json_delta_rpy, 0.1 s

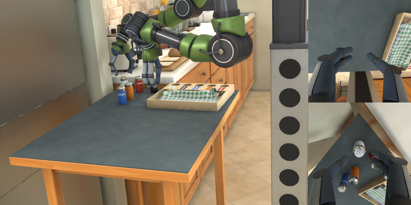R 680 -344 108, 0 0 -100, -64 -77 0, 54, tips 0 -36 145, 12 35 147, -12 35 147. L 360 49 162, 0 -8 -100, -6 -99 8, 33, tips 0 26 146, 12 -24 147, -12 -24 147. Base. Camera -188 1393 525, 37 -88 -29, -93 -36 -9

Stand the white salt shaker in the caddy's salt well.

{"right": {"position": {"x": 0.2, "y": 0.6, "z": -2.1}}, "left": {"grip": 0.30, "thumb": {"thumb_x": 0.0, "thumb_y": 3.7, "thumb_z": -0.4}, "index": {"index_x": 0.0, "index_y": -3.7, "index_z": -0.1}, "middle": {"middle_x": 0.0, "middle_y": -3.9, "middle_z": 0.1}}}
